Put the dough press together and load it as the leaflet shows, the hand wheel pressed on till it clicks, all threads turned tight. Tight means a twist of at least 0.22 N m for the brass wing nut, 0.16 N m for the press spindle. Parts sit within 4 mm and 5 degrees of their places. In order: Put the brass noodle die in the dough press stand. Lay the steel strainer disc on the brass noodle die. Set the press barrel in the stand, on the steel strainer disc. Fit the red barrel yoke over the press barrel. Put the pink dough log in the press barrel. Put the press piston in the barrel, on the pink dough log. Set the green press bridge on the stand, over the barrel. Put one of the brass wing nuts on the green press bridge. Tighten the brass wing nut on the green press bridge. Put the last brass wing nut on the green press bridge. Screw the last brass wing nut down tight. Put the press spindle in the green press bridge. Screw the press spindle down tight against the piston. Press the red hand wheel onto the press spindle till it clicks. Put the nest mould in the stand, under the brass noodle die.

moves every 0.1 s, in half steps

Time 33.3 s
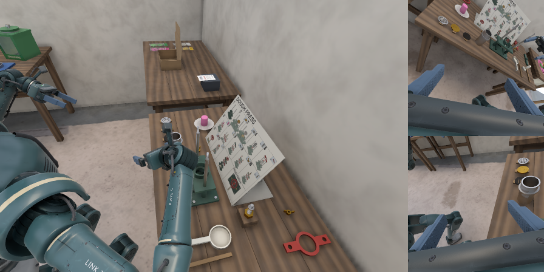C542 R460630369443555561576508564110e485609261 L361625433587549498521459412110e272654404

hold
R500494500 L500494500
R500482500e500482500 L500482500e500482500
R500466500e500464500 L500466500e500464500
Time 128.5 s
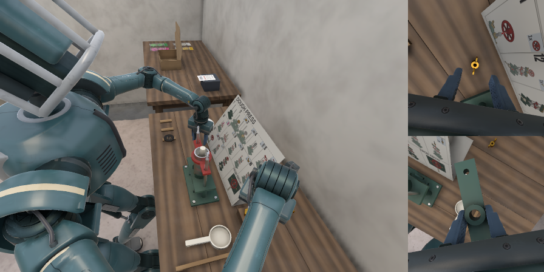C542 R543627314514596523584501445034e496593243 L503670429500600500590500457050e438608467

R438442586500462502500 Le502492500
R435454589504462501500
R433464591506462499500
R432474595507464498500
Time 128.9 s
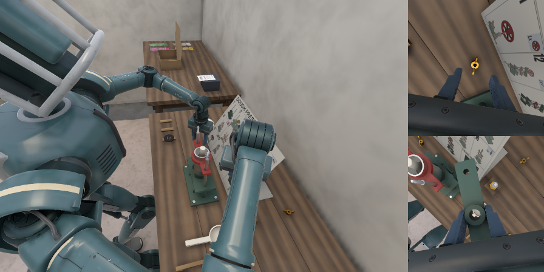C542 R528615335505596526596502474034e502588254 L503670429500600500590500457050e439607467

R431480596507464498500
R431488596506464499500
R432494595506466499500
R430496594506466499500
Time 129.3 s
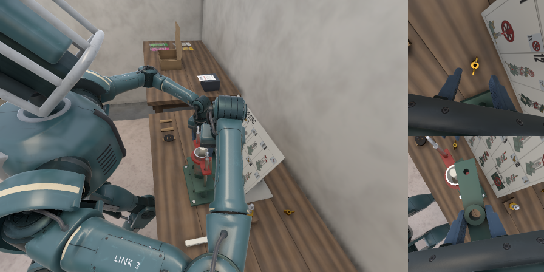C542 R514613355499595531600502499034e508587268 L503670429500600500590500457050e439607467

R430496594506466499500
R435496589506468499500
R444498579506472499500
R463508549504482501500
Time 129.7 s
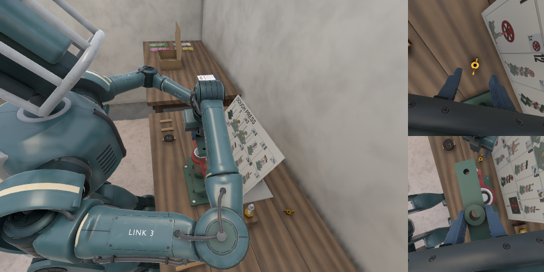C542 R500613374492594533597501522034e511587285 L503670429500600500590500457050e439607467

R483516520
R497512503
hold
hold
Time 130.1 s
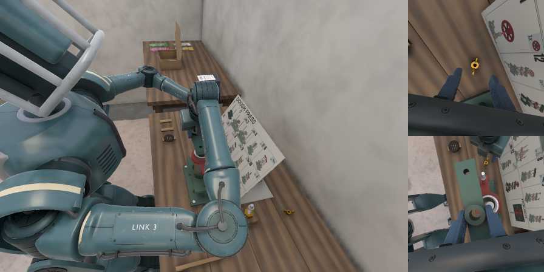C542 R498616377490594534597501525034e511588288 L503670429500600500590500457050e439607467

hold
R512500501
R523504506
R531508508502502500500
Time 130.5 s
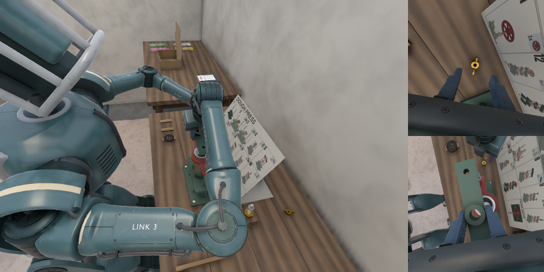C542 R501617377490594534597501525034e511589288 L503670429500600500590500457050e439607467

R529508507502502500500
R519508505
R507506504
R500508500
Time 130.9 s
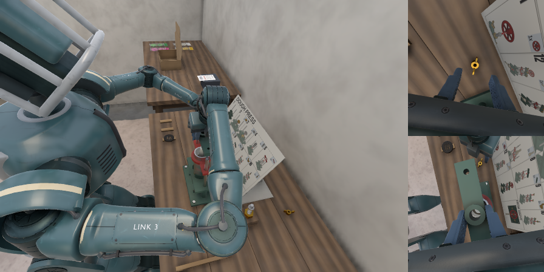C542 R505619378490593534597501524034e511590288 L503670429500600500590500457050e439607467

R498512500
R498516500
R500520500
R500522498
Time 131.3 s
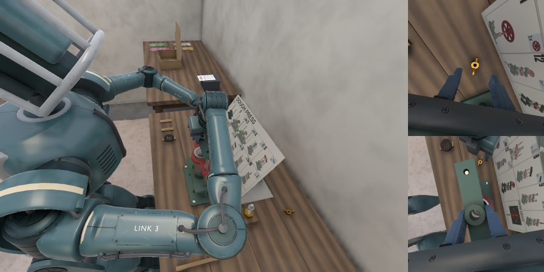C542 R505623378490593534597501524034e511592288 L503670429500600500590500457050e439607467

R500520498
R500516500
R500510500
hold
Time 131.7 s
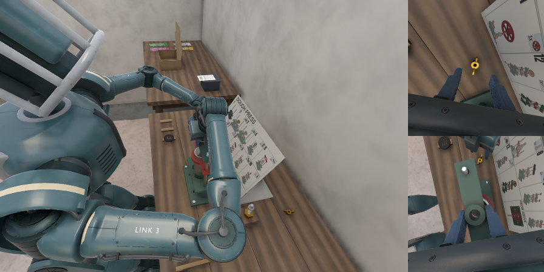C542 R505628378490593534597501524034e511595287 L503670429500600500590500457050e439607467

hold
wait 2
R498500500500500500512
hold
hold
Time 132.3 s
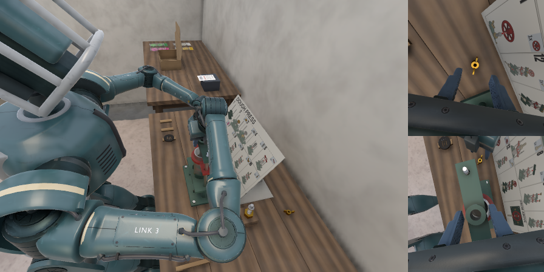C542 R505627378490593535597501524046e511595287 L503670429500600500590500457050e439607467

hold
R500498500 L500502500
R500482500 L498512500
R500460498500502500514 L498526500
R508430485497504497500 L496546499500498500500
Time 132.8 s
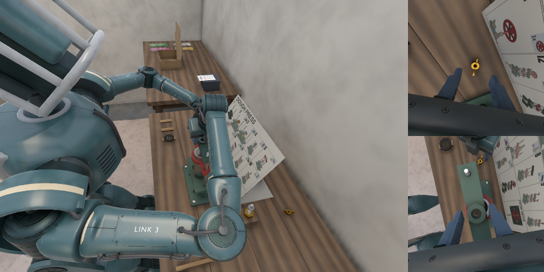C542 R505624378491593534597501524048e511593287 L503673429500600500590500457050e439608467

R515408473494508492500 L496556499
R520396462493512488500 L499554498
R521394456491514487500 L500544500
R527398447491514487500 L498532500
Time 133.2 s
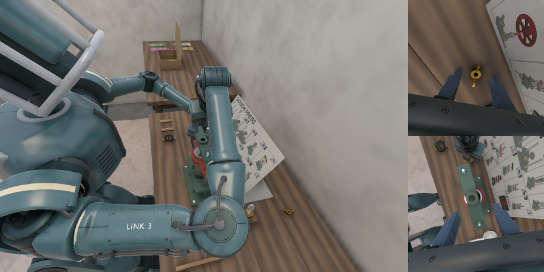C542 R508603371500595530599495517060e510579286 L502684429500600500591500458050e439613465

R531408440489514485500e482430473 L500520500500500500460
R539422423489516485500e474428448 L500510498500500500460
R544438412489518485500e467432434 L500502498500500500460
R549460401492516484500e467454424 L500498500500500500465
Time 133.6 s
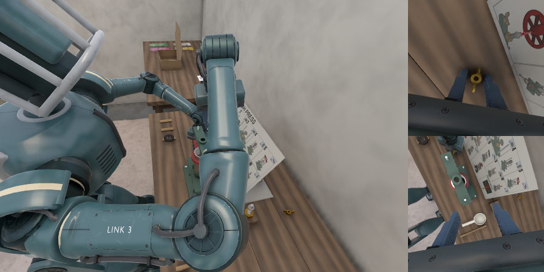C542 R516586356513597522599486506060e505565276 L502687429500600500591500458027e439614465

R552476395492516484500e472482421
R553492393491514485500e475500424
R553498393491514485500e468498422
R549500399493514486500e466500428 L500500500
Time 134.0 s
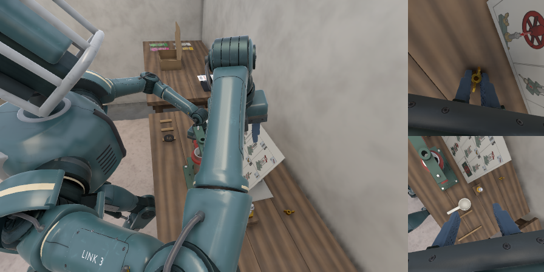C542 R527583333525596515597475497060e499563259 L502686429500600500591500458017e439614465

R545498408495512488500e472508440
R533500434496508493500
R523500458495506495500
R511500482
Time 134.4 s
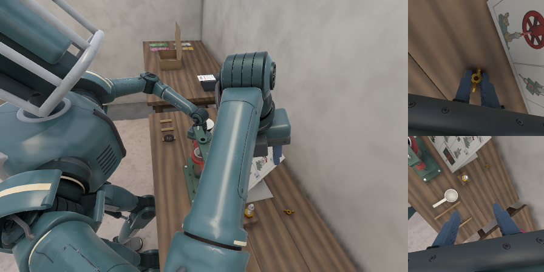C542 R534583318532594510595469491060e494565250 L502686429500600500591500458017e439614465

hold
hold
hold
L500480500
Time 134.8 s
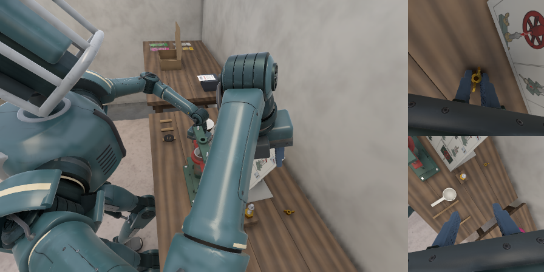C542 R535583318532594509594468491060e494565250 L502686429500600500591500458017e439614465

L500458500
L500426498500506500500
L501402494500512500500
L504386493502516500500
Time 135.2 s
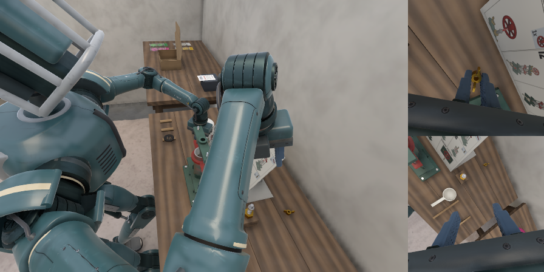C542 R535583318532594509594468491060e494565250 L502669428500600500588500453017e438608467

L502384492502518500500
L502384492500518502500e510450502
L502384492500518502500e510450500
L503384488500518500500e513450497
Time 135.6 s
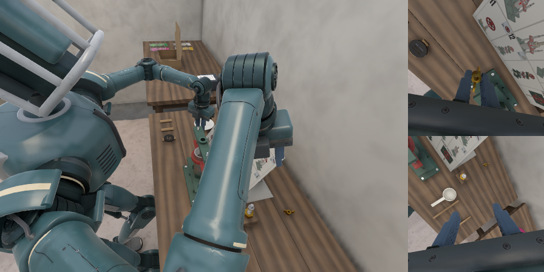C542 R535583318532594509594468491060e494565250 L503645426500600500581500442017e440598467

L502386484500518500500
L504390474500518500500
L506394458500520500500e532444477
L507410436500522500500e541436467
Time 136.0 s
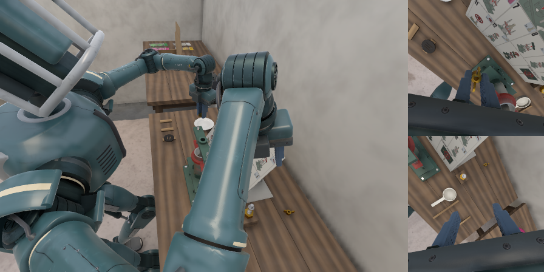C542 R535583318532594509594468491060e494565250 L503622419500600500572500431017e445588464

L508426417500524500500e546428456
L510450401500522502500e552446447
L512468392500520500500e558462438
L511486385500520500500
